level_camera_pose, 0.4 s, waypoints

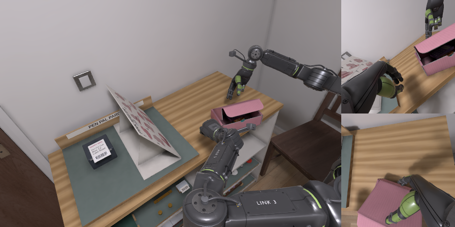R 249 646 837, -33 63 -70, -19 69 70, 96, tips 15 -10 124, 24 103 125, 6 104 125, -10 40 66, -21 39 59. L 104 672 605, -4 94 35, 38 34 -86, 5, tips 15 -37 124, 24 -57 125, 7 -57 125, -10 -40 66, -21 -39 60. Base. Camera 785, -8 66 75, 99 12 0
R562661459467563430481569570096t500500500i500500500m500500500r500500500l500500500 L526668401496594535538534414005t500500500i500500500m500500500r500500500l500500500 B500500500

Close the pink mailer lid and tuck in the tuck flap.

R562666459469562428483571569096i500500501l501500499 L526668401496594534538533414005t499500500i501500501l500499499
